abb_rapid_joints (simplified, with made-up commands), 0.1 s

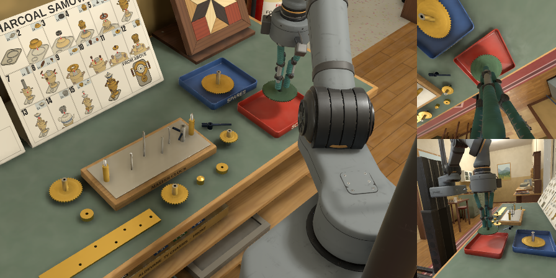R joints 34 9 58 68 -17 64 -69, 532 -411 98, 0 1 -100, 13 -99 -1, 11. Torso joints 781. Base. Camera -181 618 1017, 50 -54 -67, -70 -71 5
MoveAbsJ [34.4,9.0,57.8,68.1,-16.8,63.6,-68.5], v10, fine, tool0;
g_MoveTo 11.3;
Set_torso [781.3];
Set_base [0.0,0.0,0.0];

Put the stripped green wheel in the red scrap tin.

MoveAbsJ [34.7,9.0,58.5,67.5,-16.8,63.0,-68.6], v80, fine, tool0;
g_MoveTo 8.3;
